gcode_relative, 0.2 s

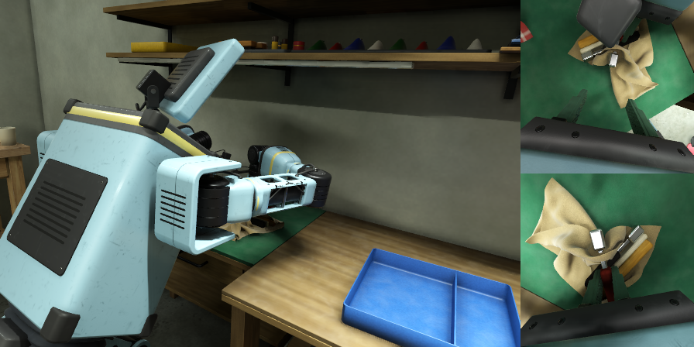R 528 -64 54, -6 5 -100, 65 76 0, 17. L 423 26 105, 23 -20 -95, -66 -75 0, 70. Base. Camera -428 -712 513, 81 53 -27, 56 -83 5

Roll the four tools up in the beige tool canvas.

T1 G91 G1 X-0.5 Y-0.7 Z0.1 A0.0 B0.0 C-1.0 S8.6
T2 G91 G1 X-0.9 Y-1.2 Z-1.5 A-0.2 B-0.3 C1.2 S69.5
